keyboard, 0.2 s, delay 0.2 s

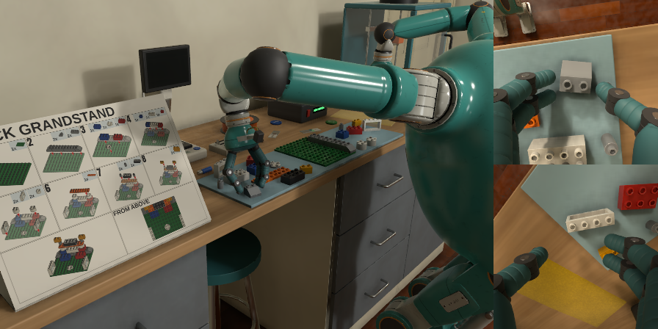R 456 393 1563, 0 100 0, -100 0 -8, 57, tips 0 -38 146, 12 37 146, -12 36 147. L 5 463 1032, 17 95 -24, -82 0 -58, 41, tips 0 30 146, 12 -28 146, -12 -28 147. Base. Camera 494, 0 37 93, 100 0 0

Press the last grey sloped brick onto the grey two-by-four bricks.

L> r14
